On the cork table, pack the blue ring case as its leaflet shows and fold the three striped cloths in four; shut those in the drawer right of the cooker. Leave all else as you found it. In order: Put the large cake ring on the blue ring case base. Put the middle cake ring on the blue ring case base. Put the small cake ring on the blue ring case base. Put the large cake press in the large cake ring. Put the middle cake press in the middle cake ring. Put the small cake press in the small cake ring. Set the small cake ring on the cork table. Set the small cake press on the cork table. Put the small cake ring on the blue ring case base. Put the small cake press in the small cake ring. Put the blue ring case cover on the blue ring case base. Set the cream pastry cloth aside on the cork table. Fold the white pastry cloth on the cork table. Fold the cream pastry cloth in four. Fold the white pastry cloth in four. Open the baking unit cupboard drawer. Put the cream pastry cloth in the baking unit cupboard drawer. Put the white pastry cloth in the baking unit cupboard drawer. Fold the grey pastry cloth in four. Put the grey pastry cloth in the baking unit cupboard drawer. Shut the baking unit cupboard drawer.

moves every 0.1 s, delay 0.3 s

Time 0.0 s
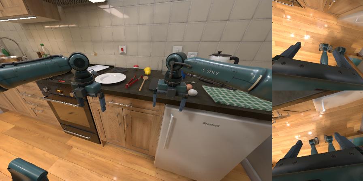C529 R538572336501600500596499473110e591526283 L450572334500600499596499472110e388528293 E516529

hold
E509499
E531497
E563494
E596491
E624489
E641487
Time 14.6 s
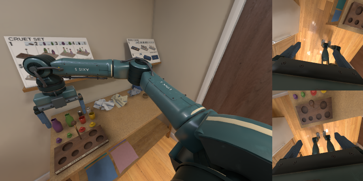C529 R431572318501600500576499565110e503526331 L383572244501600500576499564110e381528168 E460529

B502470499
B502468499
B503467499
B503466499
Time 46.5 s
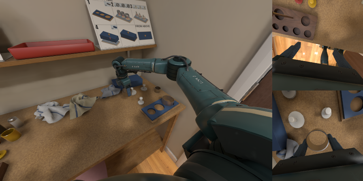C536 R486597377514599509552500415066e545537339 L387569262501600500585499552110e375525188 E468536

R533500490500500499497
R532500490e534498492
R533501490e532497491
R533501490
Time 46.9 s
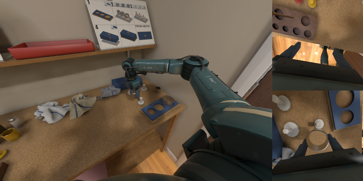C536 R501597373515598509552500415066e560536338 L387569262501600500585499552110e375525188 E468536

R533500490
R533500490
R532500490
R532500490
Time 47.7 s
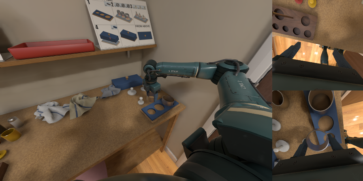C536 R531597364515598509552500415066e591537326 L387569262501600500585499552110e375525188 E468536

R515511496
R508514498
R503516500
R502518501500500500497
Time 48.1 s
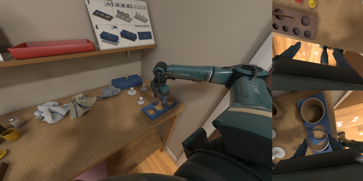C536 R540600361515598509552500415066e598540320 L387569262501600500585499552110e375525188 E468536

R501518501500500500497
R501514500500500500497
R500506500500500500497
R500501500
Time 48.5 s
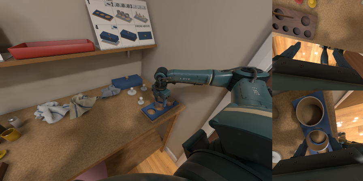C536 R541607361515598509552500415066e598541320 L387569262501600500585499552110e375525188 E468536

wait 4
R499501500
R498503499
R499505499
R500505500500500501497
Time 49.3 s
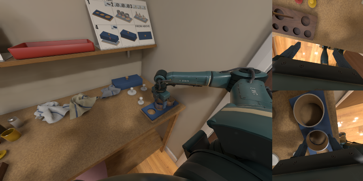C536 R541609361515598509552500415066e598542320 L387569262501600500585499552110e375525188 E468536

R500505500500500501497
R500505500500500500497
R500505500500500500497
R500505500500500500497
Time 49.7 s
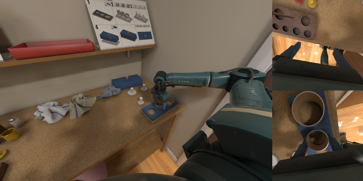C536 R541611361514599509552500415066e598542320 L387569262501600500585499552110e375525188 E468536

R500503500500500500497
R500501500500500500497
hold
hold
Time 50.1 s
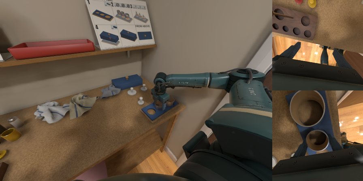C536 R541613361514599509552500415066e598542320 L387569262501600500585499552110e375525188 E468536

R500500500500500500536
hold
hold
hold
hold
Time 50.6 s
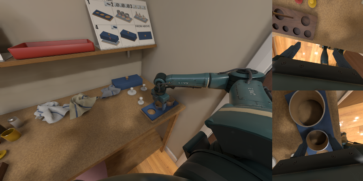C536 R541613361514599509552500415071e598542320 L387569262501600500585499552110e375525188 E468536

hold
hold
hold
R507499505
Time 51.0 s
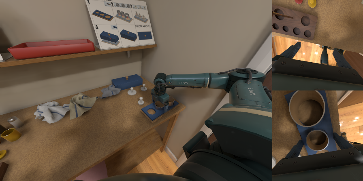C536 R541613361514599509552500415102e598542320 L387569262501600500585499552110e375525188 E468536

R514499509
R518499511
R518500512
R517500512
R517499511
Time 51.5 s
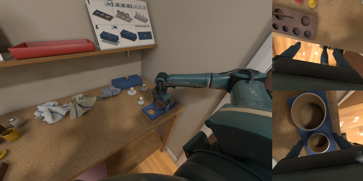C536 R545613363514599509552500415102e600543318 L387569262501600500585499552110e375525188 E468536

R517499511
R517499512
R517500512
R516500510
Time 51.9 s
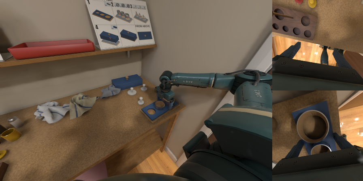C536 R552613368514599509552500415102e602543316 L387569262501600500585499552110e375525188 E468536

R510500506
hold
hold
R500500500
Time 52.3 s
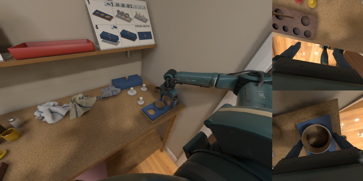C536 R559613373514599509552500415102e603543315 L387569262501600500585499552110e375525188 E468536

R500500500500500499497
hold
R499500501500500500497
hold
R500500500500500500497
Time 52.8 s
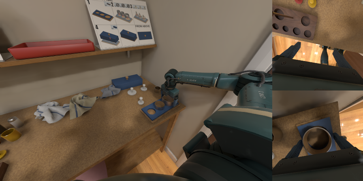C536 R559613373515599509552500415100e603543315 L387569262501600500585499552110e375525188 E468536

hold
R500500500500500500497
hold
R500500500500500500497
